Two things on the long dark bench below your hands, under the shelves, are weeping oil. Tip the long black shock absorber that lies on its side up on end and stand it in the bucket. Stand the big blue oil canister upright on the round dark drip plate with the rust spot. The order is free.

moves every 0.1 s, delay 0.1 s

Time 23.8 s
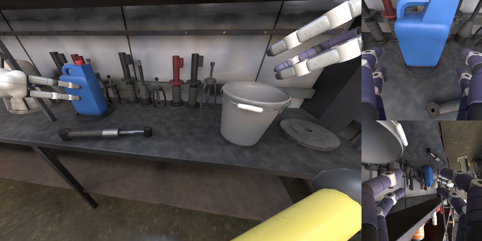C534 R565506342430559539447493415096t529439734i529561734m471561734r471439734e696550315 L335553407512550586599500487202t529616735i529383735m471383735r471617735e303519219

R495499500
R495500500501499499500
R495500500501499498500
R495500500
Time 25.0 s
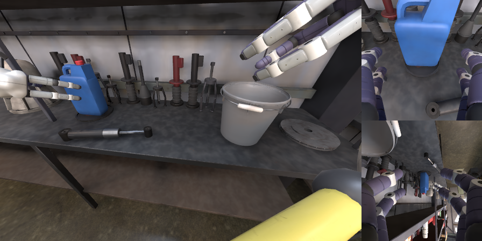C534 R546506343439571536455506411096t529439734i529561734m471561734r471439734e669535344 L335553407512550586599500487202t529616735i529383735m471383735r471617735e303519219

R453499503502496486500
R448500504501497485500
R446501505501498485500
R445503506502499486500
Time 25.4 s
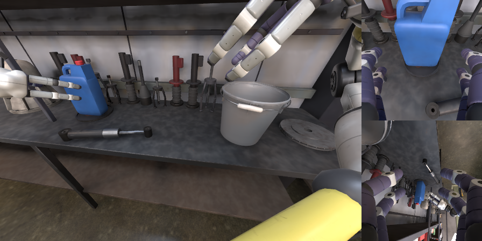C534 R526506344454583533462516409096t529439734i529561734m471561734r471439734e640518357 L334553407511550586599500487202t529616735i529383735m471383735r471617735e303519219

R444505507502499486500
R442508508502499486500e435468507
R443511509502499487500e444471501
R444514510501498489500e452471495
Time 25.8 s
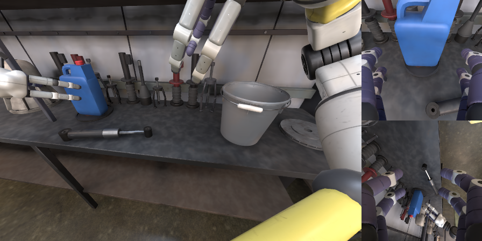C534 R502510348474591533468524408096t529439734i529561734m471561734r471439734e610503360 L335553407512550586599500487202t529616735i529383735m471383735r471617735e303519219

R447516510501498491500e466468487
R448520511502498493500e473463481
R449521511502498494500e477463478
R449523512501497495500e475464476
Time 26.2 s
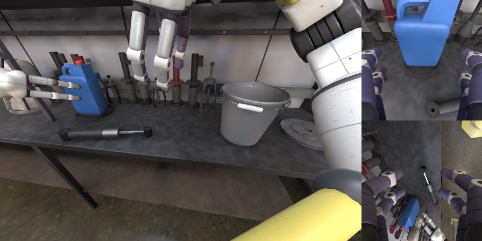C534 R481518352489594532475529408096t529439734i529561734m471561734r471439734e593488353 L335553407512550586599500487202t529616735i529383735m471383735r471617735e303519219

R450525512501497496500e474466475
R452526512501497498500e471476480
R454527512500497498500e465492491
R453530513499496498500
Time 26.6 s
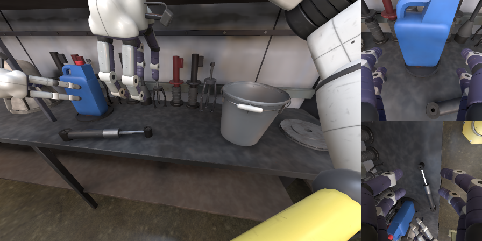C534 R457531357499595530482529406096t529439734i529561734m471561734r471439734e576477345 L335553407512550586599500487202t529616735i529383735m471383735r471617735e303519219

R453532514499496498500
R455532513499496499500
R456532512499496499500
R457533513498496499500
